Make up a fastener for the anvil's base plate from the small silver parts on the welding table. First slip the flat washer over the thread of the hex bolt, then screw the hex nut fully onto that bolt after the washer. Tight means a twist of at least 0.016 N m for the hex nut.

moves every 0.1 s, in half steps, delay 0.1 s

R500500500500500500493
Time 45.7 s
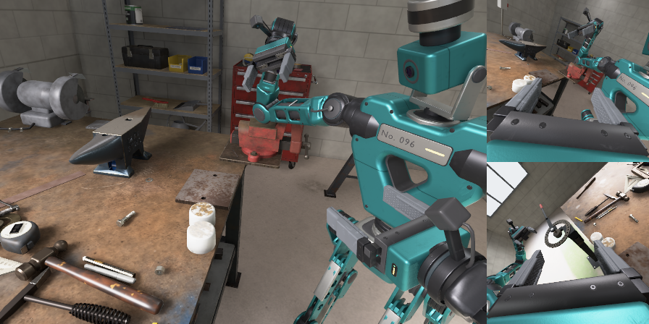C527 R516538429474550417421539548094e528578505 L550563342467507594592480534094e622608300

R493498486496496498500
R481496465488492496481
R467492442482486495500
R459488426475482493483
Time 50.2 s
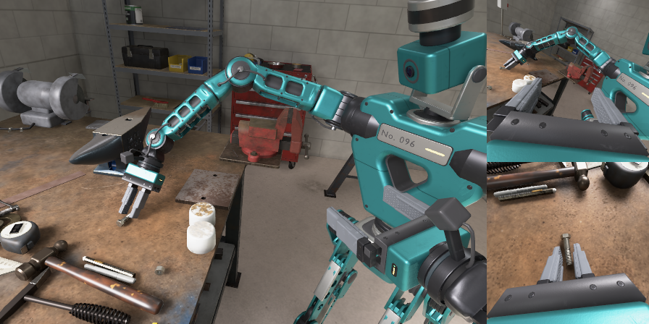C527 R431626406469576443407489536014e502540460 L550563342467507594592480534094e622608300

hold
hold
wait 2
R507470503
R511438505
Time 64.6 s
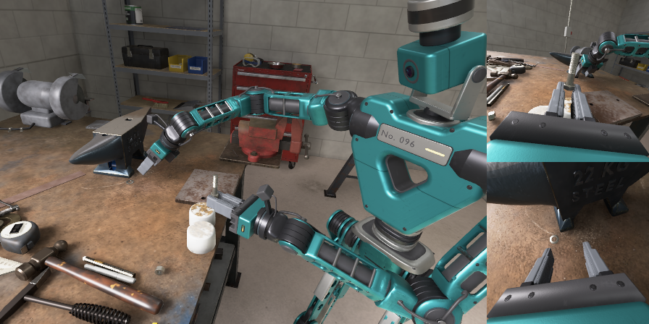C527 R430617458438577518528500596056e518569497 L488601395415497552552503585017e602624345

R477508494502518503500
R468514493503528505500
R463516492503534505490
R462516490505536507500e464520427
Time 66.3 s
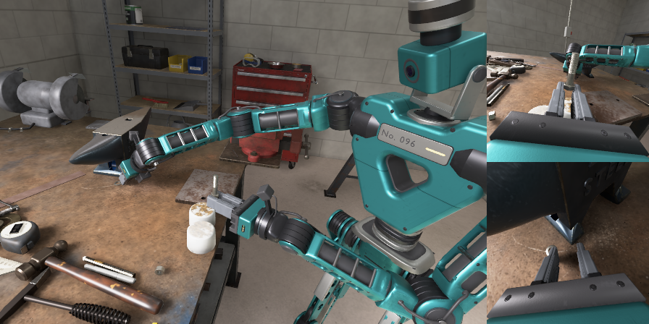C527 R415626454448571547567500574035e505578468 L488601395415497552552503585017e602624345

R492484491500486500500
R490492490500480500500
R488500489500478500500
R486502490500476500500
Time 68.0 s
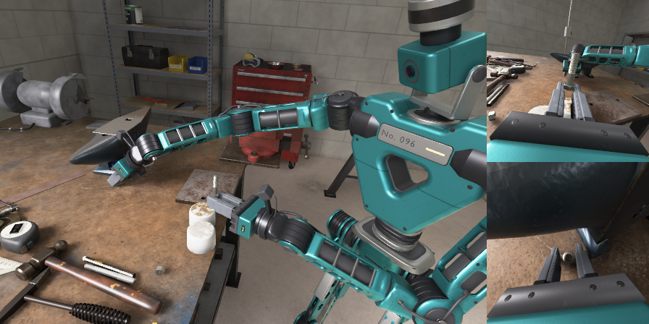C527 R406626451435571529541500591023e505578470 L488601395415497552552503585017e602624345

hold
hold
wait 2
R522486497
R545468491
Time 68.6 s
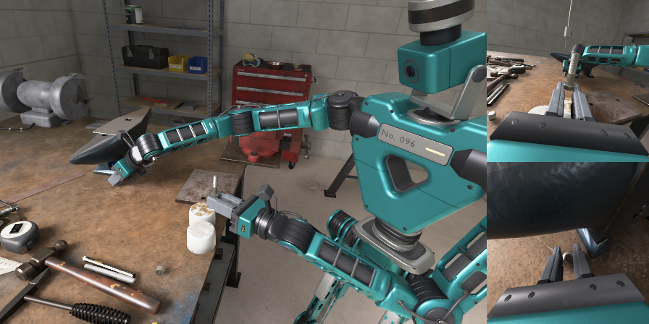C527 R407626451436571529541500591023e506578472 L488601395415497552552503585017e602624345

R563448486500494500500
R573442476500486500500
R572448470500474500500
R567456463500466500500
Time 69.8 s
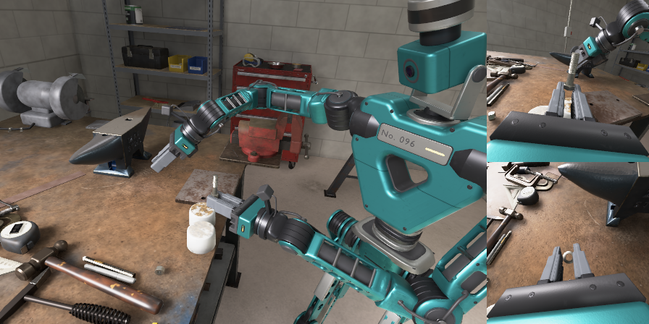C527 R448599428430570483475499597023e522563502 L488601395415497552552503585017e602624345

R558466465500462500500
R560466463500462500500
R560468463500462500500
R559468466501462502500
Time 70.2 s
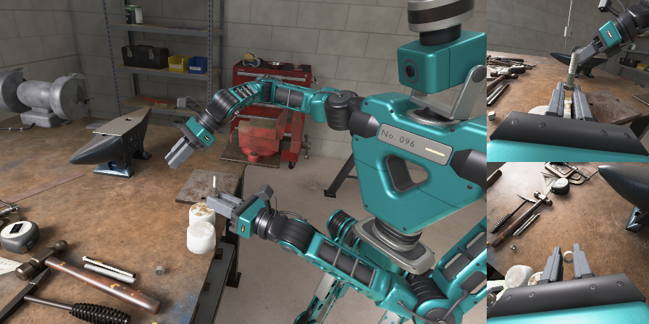C527 R461591420438569464448498586023e526559507 L488601395415497552552503585017e602624345

R561466465500462500500
R563466464500462500500
R563466464500462500500
R564466466500462500500
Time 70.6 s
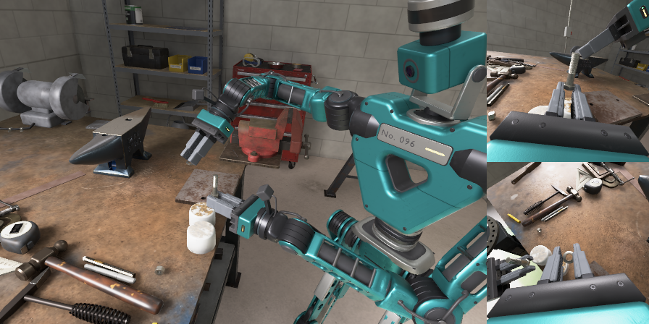C527 R474584412450569448426498567023e529557509 L488601395415497552552503585017e602624345

R567466466500462500500
R567466463501462502500
R562474460501466502500
R550488460500470500500
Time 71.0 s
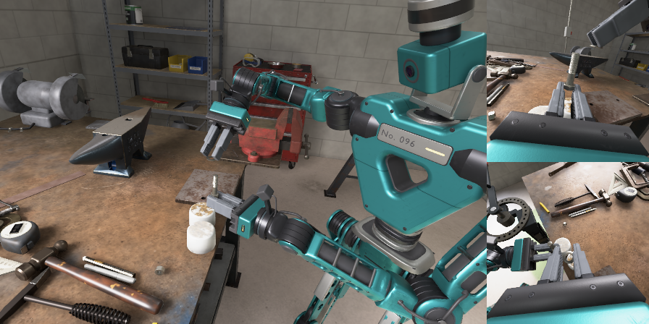C527 R489577404466569437410496544023e527557507 L488601395415497552552503585017e602624345

R526506470499482498500
R504518481
hold
R499506498
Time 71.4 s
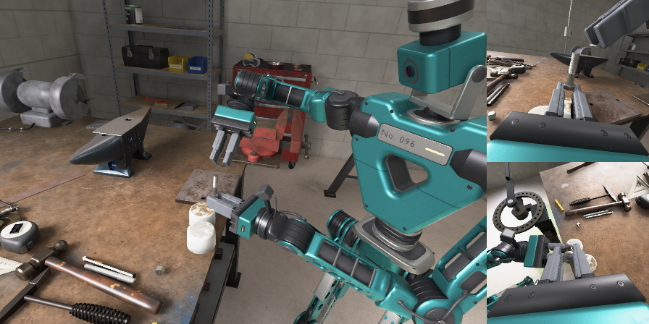C527 R492579399472569434407497537023e524559505 L488601395415497552552503585017e602624345

hold
hold
R493502476501500502500
R488502455e457516459
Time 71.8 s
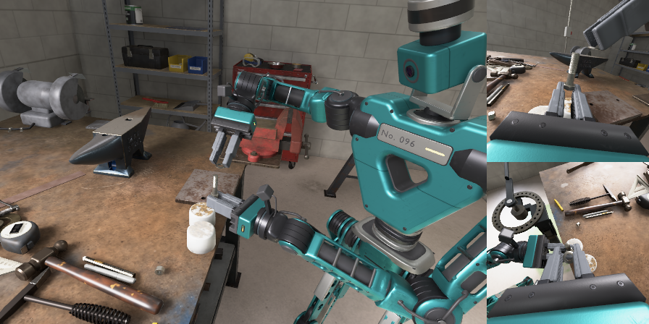C527 R491579397471569434407497537023e522560503 L488601395415497552552503585017e602624345

R488506462
R494508485
hold
hold
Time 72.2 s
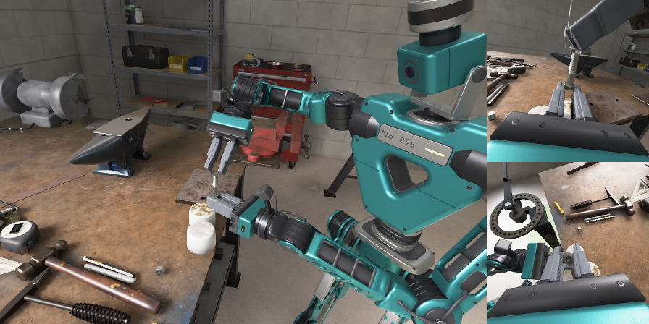C527 R490581392471569434407496537023e518562498 L488601395415497552552503585017e602624345

hold
R500500500
hold
R500504500
R500506500
R500508500
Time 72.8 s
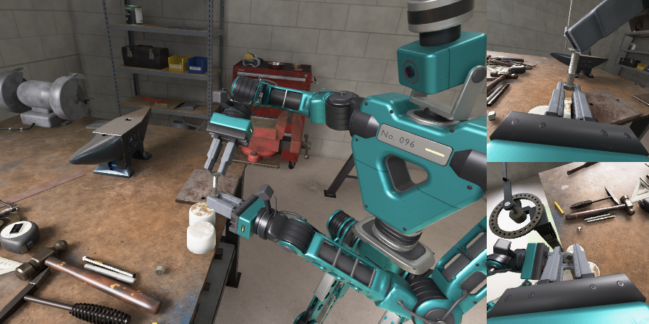C527 R490581392471569434407496537023e518562499 L488601395415497552552503585017e602624345

R499510498
R499510498
R500510500
R500512500
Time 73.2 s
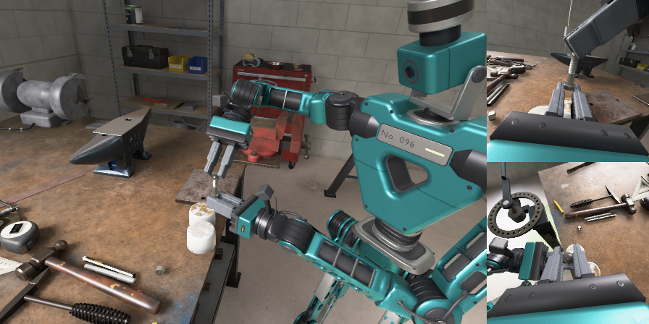C527 R489583392471569434407496537023e518562499 L488601395415497552552503585017e602624345

R500512500
R500512500
R500512500
R500512500
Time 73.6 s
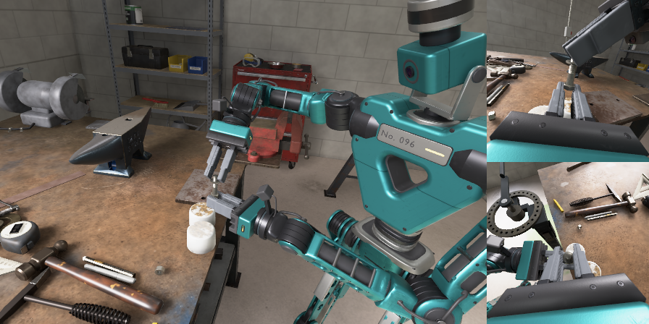C527 R489586392471569434407496537023e519563499 L488601395415497552552503585017e602624345

R500512500
R500510500
R498510501
R498510501
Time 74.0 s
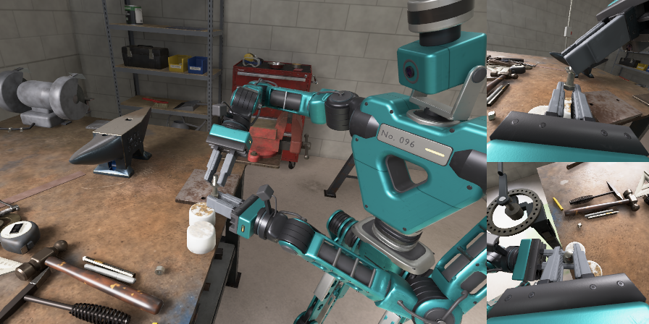C527 R489588392471569434407496537023e519563500 L488601395415497552552503585017e602624345

R500512500
R500512500
R499512498
R499510498
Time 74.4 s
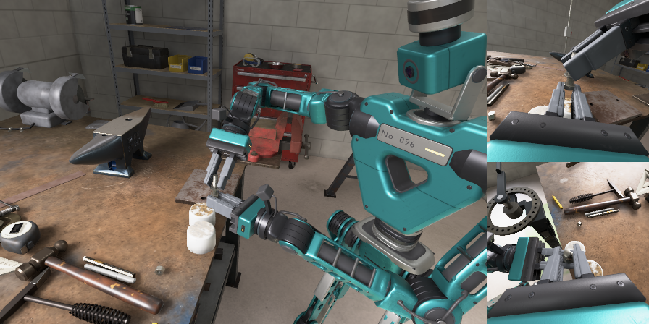C527 R489591392471569434407496537023e519563500 L488601395415497552552503585017e602624345

R500510500
R500510500
R500510500
hold
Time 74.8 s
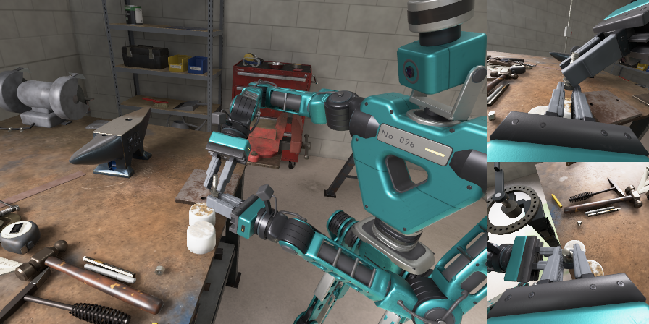C527 R489593392471569434407496537023e519564500 L488601395415497552552503585017e602624345

hold
R500498500501500502511
hold
R500500500
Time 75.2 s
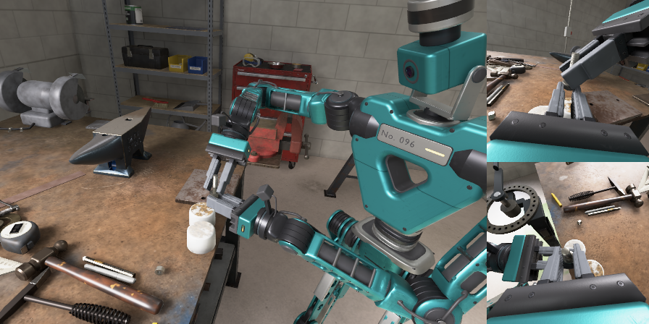C527 R489594392470569434407496537025e519564500 L488601395415497552552503585017e602624345

hold
hold
hold
R507482514500500500505
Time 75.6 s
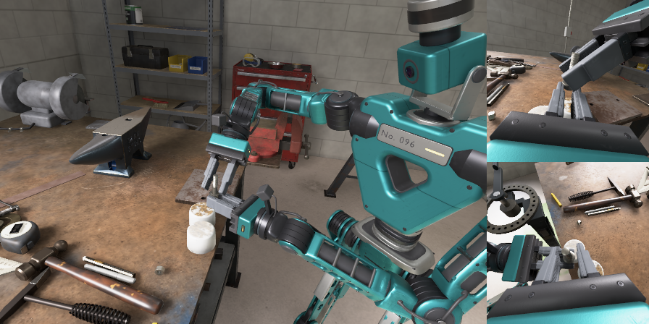C527 R489594392470569434407495537034e519564500 L488601395415497552552503585017e602624345

R514462534500500500517
R521452551504498499500
R518454554509496499505
R502466520518490495500
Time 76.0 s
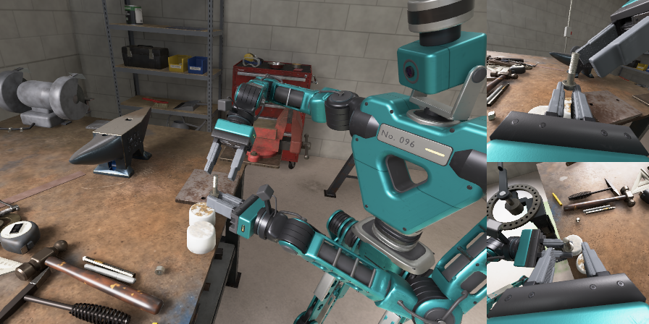C527 R493585401471572436407495536052e526558507 L488601395415497552552503585017e602624345

R483478483527486493500
R472484463531484493500
R472482463531486493500
R475480464530486494500
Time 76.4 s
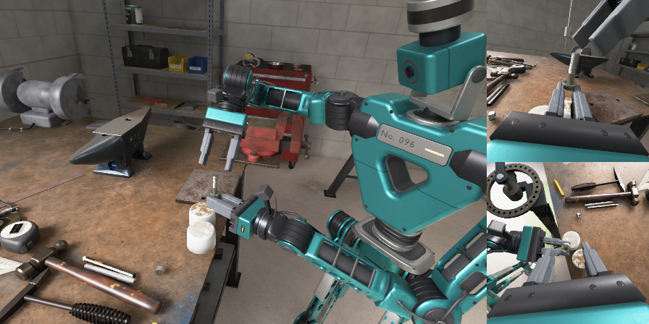C527 R488580396482585451403494524052e511562489 L488601395415497552552503585017e602624345

R474486462531486496504 L500500500
R470502457531486496500
R467520452530486494500
R463548450525488495500
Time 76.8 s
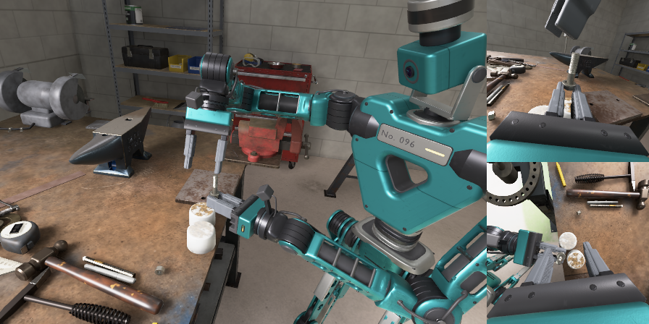C527 R481580387492595470401495512056e502561467 L488601395415497552552503585017e602624345

R463568450519490496500
R463578450516492499500
R463580450516492499500
R463580450516492499500
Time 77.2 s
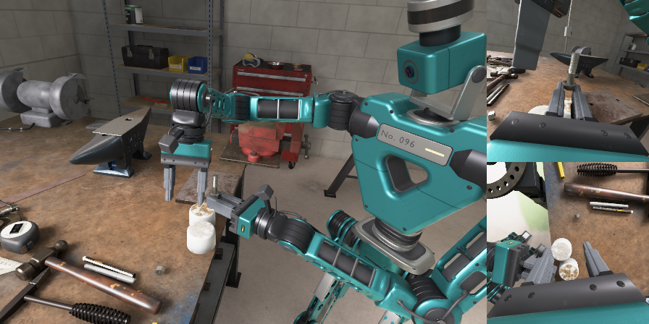C527 R473596376496599484400497504056e499564451 L488601395415497552552503585017e602624345

R463580453515492497500
R463580453515494497500
R465576453516494499500
R472560463512494499500
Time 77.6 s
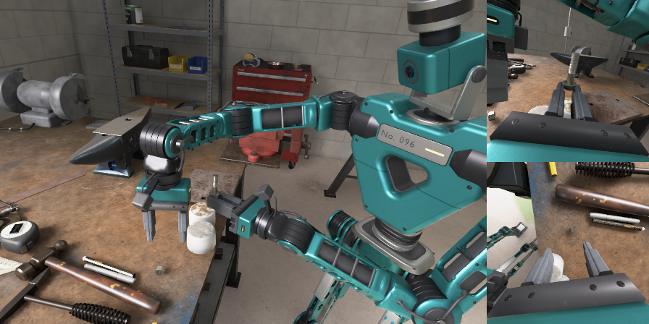C527 R465613366500600497400500498056e502566431 L488601395415497552552503585017e602624345

R480540475507496500500
R488520489
hold
R500500500
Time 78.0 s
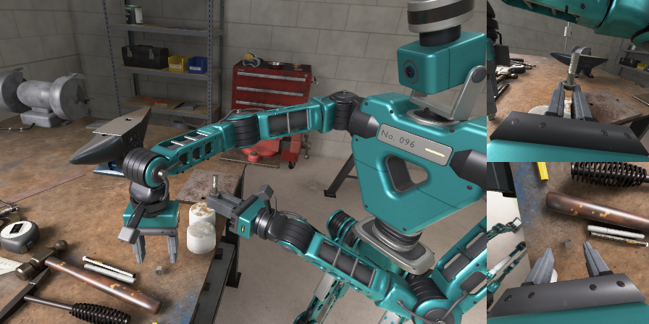C527 R462618363501600500400501496056e504567423 L488601395415497552552503585017e602624345

hold
R500504500498500501482 L502500499
R500528500 L508506494
R502550499500498500479 L518514490
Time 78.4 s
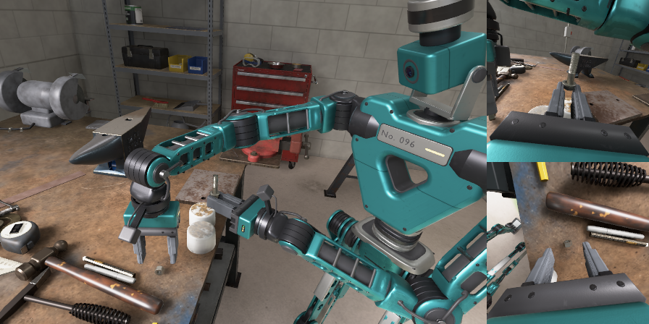C527 R463620363500600499400500496046e504568424 L489601395415497552552503585017e603625344

R502550499 L523516487
R500534500 L521512488
R500518500 L513508494
hold
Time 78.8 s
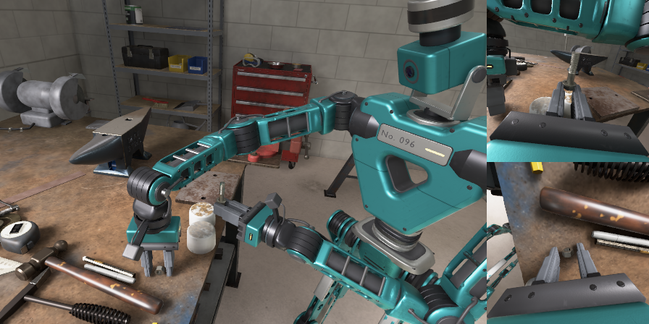C527 R463628363500600500400500495034e505572423 L493604392415497552552503585017e607626342

hold
hold
R500500500500500500466
hold
hold
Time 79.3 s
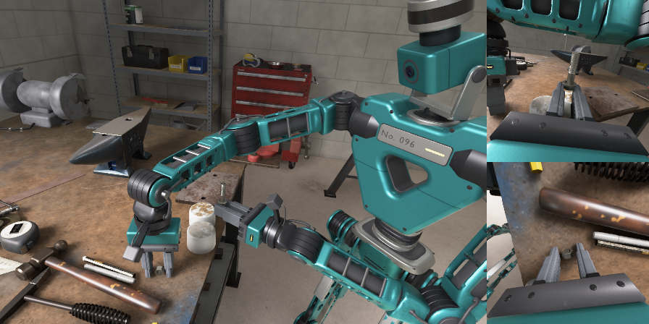C527 R463629363500600500400500495023e505572423 L493604392415497552552503585017e607626342

hold
hold
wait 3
R500472500
R499446503501502497500
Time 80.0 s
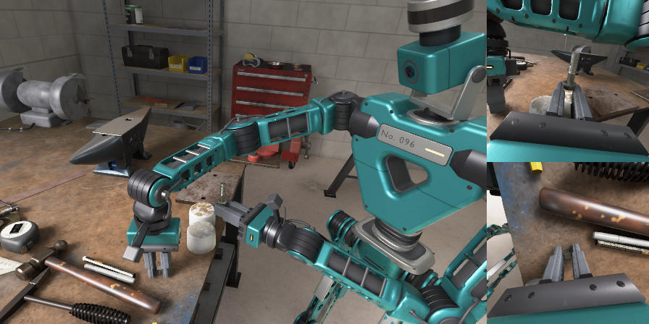C527 R463628363500600500400500495020e505571423 L493604392415497552552503585017e607626342

R504434509502508492500
R513440518503516483500
R514456524504522478500
R515472526505524475500
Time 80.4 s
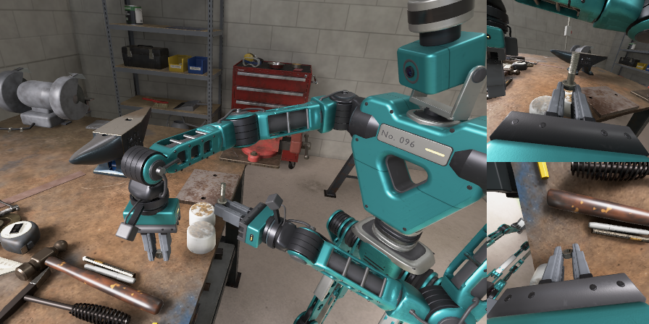C527 R464615365509600501400509503020e504565424 L493604392415497552552503585017e607626342

R517480525506526474500
R517482525506526474500
R517482525505526475500
R517482525505526475500
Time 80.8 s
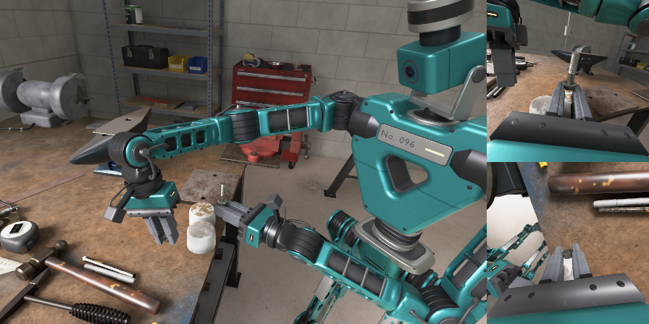C527 R468610371528596500407527523020e503564424 L493604392415497552552503585017e607626342

R516482523506526474500
R513482523506526474500
R515480521505524475500
R515482521505524475500e496492515
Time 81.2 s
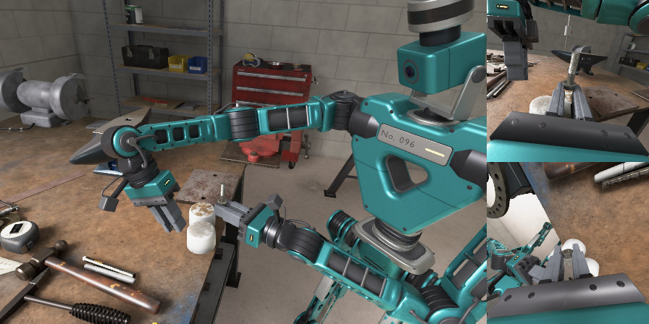C527 R471606376546589496420543542020e503563424 L493604392415497552552503585017e607626342

R515482521506526474500e495488518
R515480521506526474500e493484525
R512480521503526473500e491486526
R512480521503526473500e492488535
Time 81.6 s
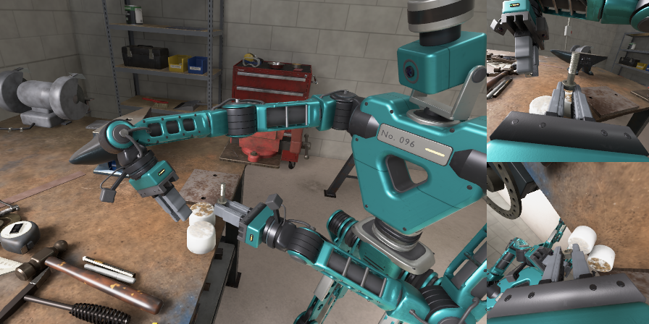C527 R475602380561579489440555558020e502560429 L493604392415497552552503585017e607626342

R514480520505526475500e488494540
R514480520506526474500e493504539
R514478520503526473500e491510543
R514478520503526473500e493510549 Le501502504
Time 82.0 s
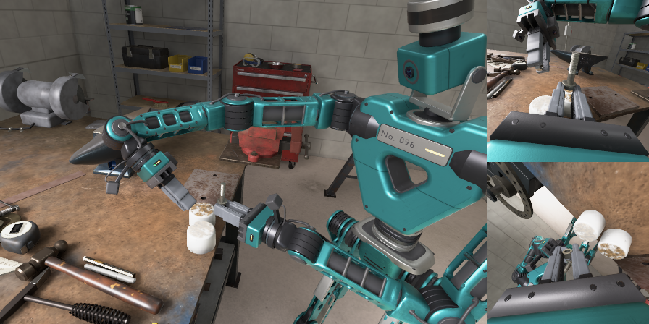C527 R478598385572566477464563569020e500560438 L493604392415497552552503585017e607625341

R512478521505526475500
R510478522506526474500
R510476522503526473500
R512480521503526473500
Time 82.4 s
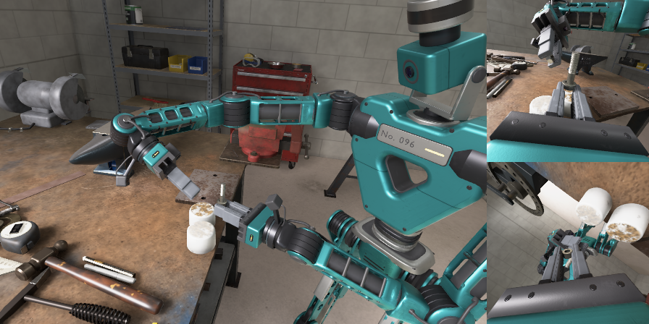C527 R480593389577552464492565576020e499563451 L493604392415497552552503585017e607626342

R511480519505526475500
R513482518506524474500
R513484515503524473500
R512490511503526473500
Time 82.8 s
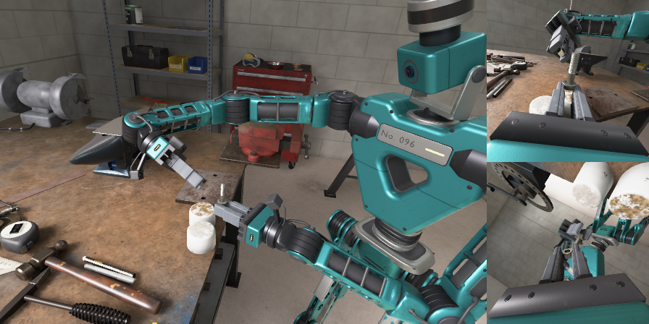C527 R483589393578538450519561577020e501565464 L493604392415497552552503585017e607626342

R512492511505526475500
R511492509505526475500
R511492509505526475500
R511492509505526475500
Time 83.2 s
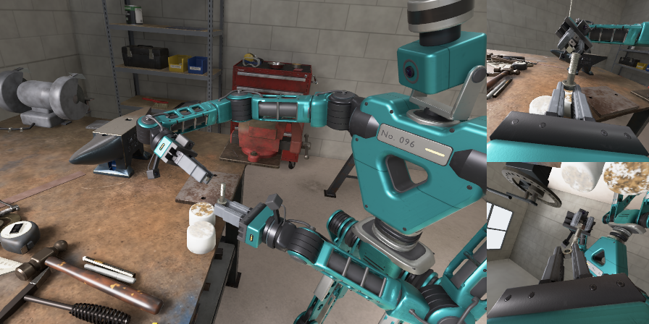C527 R486587395573525436546553572020e505567476 L493604392415497552552503585017e607626342

R511492509505526472500
R510494508505526472500
R508496509505526475500
R510494510505526475500
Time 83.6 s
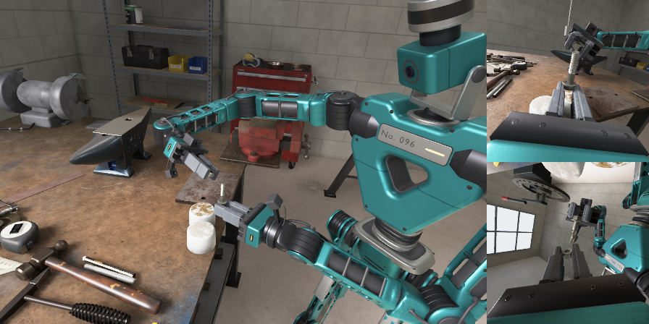C527 R488585397562513423569538562020e511567487 L493604392415497552552503585017e607626342

R510494510505526475500
R508494509505524475500
R508494509505524475500
R510496510505526475500
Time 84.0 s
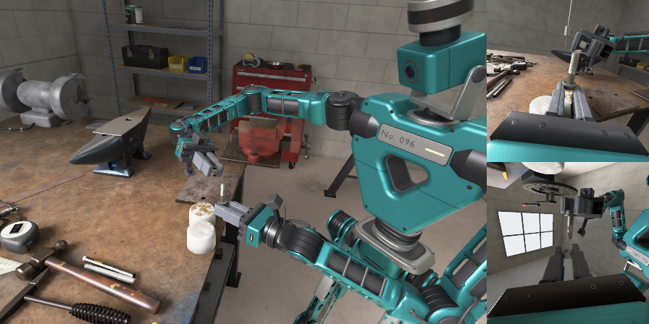C527 R490584399548505412585522548020e517565497 L493604392415497552552503585017e607626342

R511498505505526475500
R512502499504522478500
R511506488503512486500
R508510480
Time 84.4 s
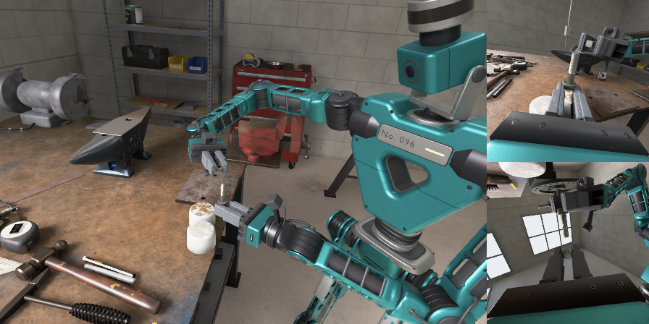C527 R493584400532501405595505532020e523563503 L493604392415497552552503585017e607626342

R504508485
hold
hold
hold
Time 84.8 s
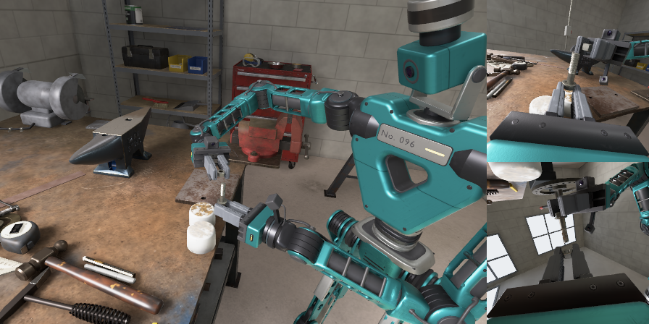C527 R493585397532501405595504532020e522564502 L493604392415497552552503585017e607626342

R509496474
R516496453
R512502460500502500500
R503506486
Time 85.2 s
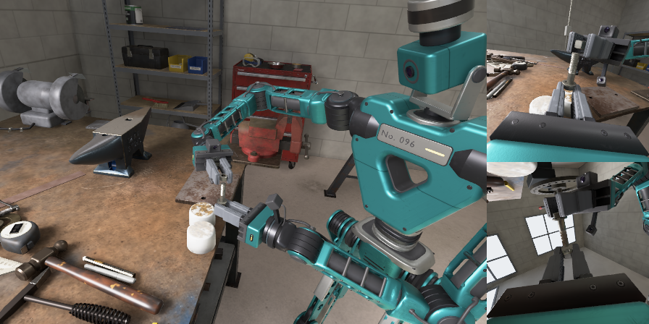C527 R495585390531501405595504531020e520565500 L493604392415497552552503585017e607626342

R502506499
hold
hold
hold
hold
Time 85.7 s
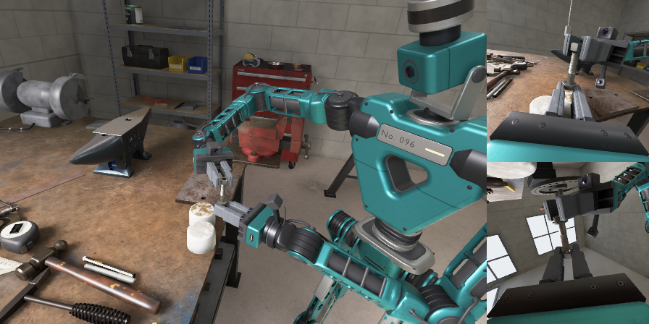C527 R496586390531501405595504531020e520566500 L493604392415497552552503585017e607626342

R497502499
R497504499
R500506500
hold
R500504500
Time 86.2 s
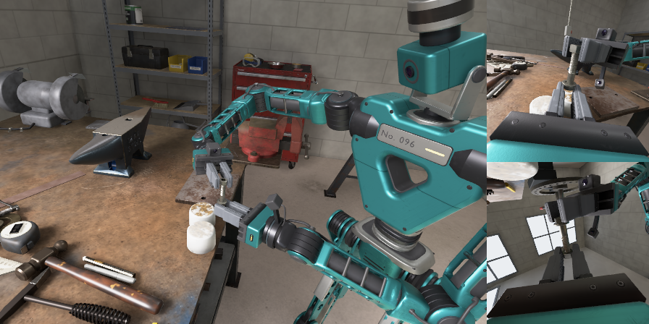C527 R495587390531501405595504531020e519566499 L493604392415497552552503585017e607626342

hold
R499504498
hold
hold
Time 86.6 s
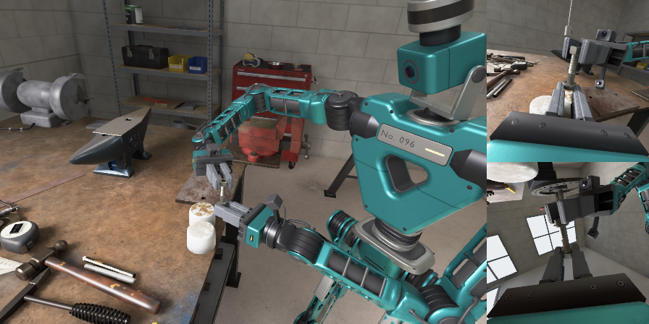C527 R495587390531500405595504531020e519566499 L493605392415497552552503585017e607626342

hold
R500496500
R500492500
hold
hold
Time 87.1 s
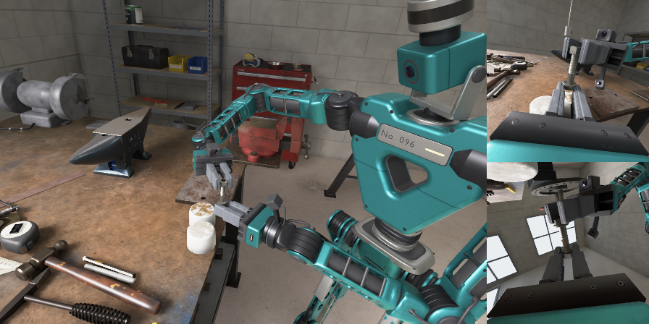C527 R495587390531501405595504531020e519566499 L493604392415497552552503585017e607626342

hold
R500498500500500500511
hold
hold
hold
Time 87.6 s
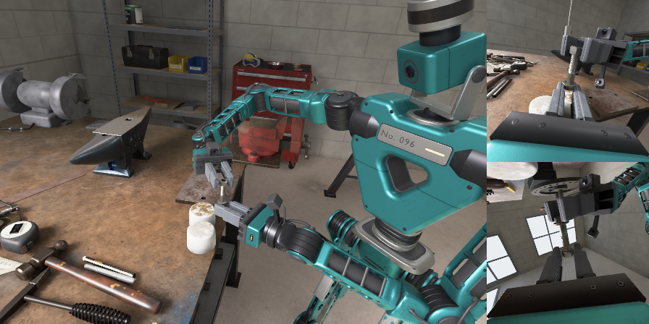C527 R495586390531501405595504531031e519566500 L493604392415497553552503585017e607626342

hold
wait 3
R500500500506498505500
R500502500514496510500
R500502500522494514500
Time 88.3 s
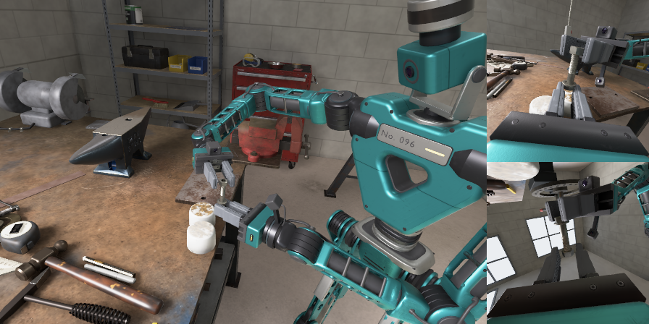C527 R495587390532507406594506533031e519565499 L493604392415497552552503585017e607626342

R502502499527492518500
R502500499531492520500
R501502502531492520500
R499502503528492519500e488480489
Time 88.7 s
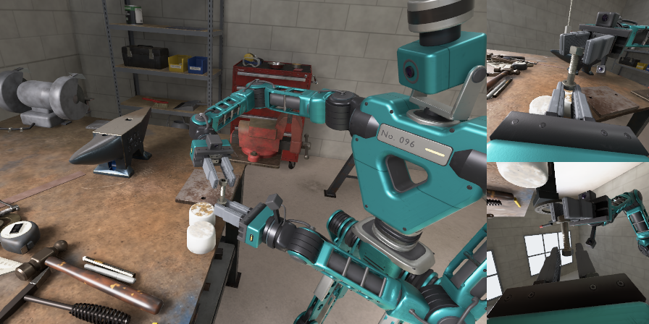C527 R496587390535532412591510540031e518562498 L493604392415497552552503585017e607626342

R498504501528492519500
R500502500528492519500
R501502502530492518500
R501502502529492521500
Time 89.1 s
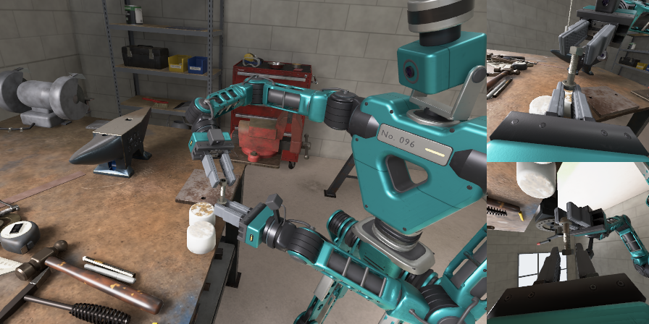C527 R495587390534555424587513548031e515558495 L493604392415497552552503585017e607626342

R500502500529492521500
R500502500528492519500
R498502501530492518500
R499502503530492518500
